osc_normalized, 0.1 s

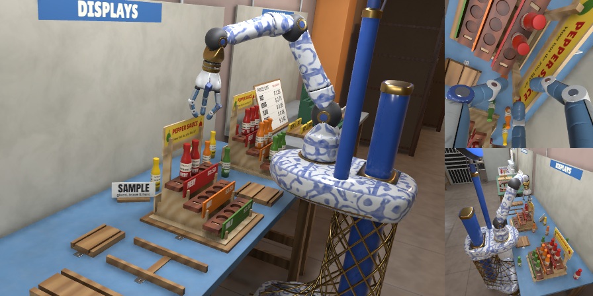R 400 326 369, 12 0 -99, 99 1 12, 33, tips 0 -24 147, 21 12 147, -21 12 147. Base. Camera -299 1527 715, 43 -84 -32, -87 -48 9

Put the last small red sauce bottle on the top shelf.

[0.040, -0.141, 0.011, 0.004, -0.006, -0.016, 0.53, 0.000, 0.000, 0.000, 0.000, 0.000, 0.000, 0.000, 0.000, 0.000, 0.000, 0.000, 0.000]
